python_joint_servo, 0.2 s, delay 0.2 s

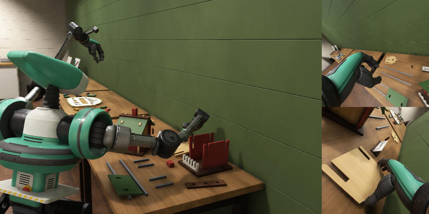R joints 78 52 -37 54 89 -81 -70, 654 -441 25, 13 -9 -99, 53 85 0, 96, tips 15 -18 120, 21 117 117, 4 114 124, -12 107 121, -28 104 103. L joints 126 12 -38 67 46 -109 42, 598 83 479, 24 -17 -96, -97 -8 -23, 28, tips 15 -25 124, 24 -68 125, 6 -68 125, -10 -40 66, -22 -39 59. Torso joints 133. Base. Camera -761 -781 576, 92 33 -23, 34 -94 2
right.servo_j([1.362, 0.910, -0.651, 0.940, 1.555, -1.405, -1.219])
right.gripper.move(0.096)
right.move_thumb(0.015, -0.018, 0.120)
right.move_index(0.021, 0.117, 0.117)
right.move_middle(0.004, 0.114, 0.124)
right.move_ring(-0.012, 0.107, 0.121)
right.move_little(-0.028, 0.104, 0.103)
left.servo_j([2.207, 0.218, -0.666, 1.177, 0.810, -1.902, 0.732])
left.gripper.move(0.028)
left.move_thumb(0.015, -0.025, 0.124)
left.move_index(0.024, -0.068, 0.125)
left.move_middle(0.006, -0.068, 0.125)
left.move_ring(-0.010, -0.040, 0.066)
left.move_little(-0.022, -0.039, 0.059)
torso.move(0.133)
base.move(0.000, 0.000, 0.000)

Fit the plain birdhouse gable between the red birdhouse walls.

right.servo_j([1.228, 1.084, -0.624, 1.310, 1.460, -1.208, -1.083])
right.move_thumb(0.013, -0.006, 0.123)
right.move_index(0.021, 0.107, 0.121)
right.move_middle(0.004, 0.098, 0.127)
left.servo_j([2.206, 0.218, -0.667, 1.177, 0.810, -1.902, 0.732])
left.move_index(0.024, -0.068, 0.126)
left.move_little(-0.021, -0.039, 0.059)
base.move(0.000, 0.000, -0.001)
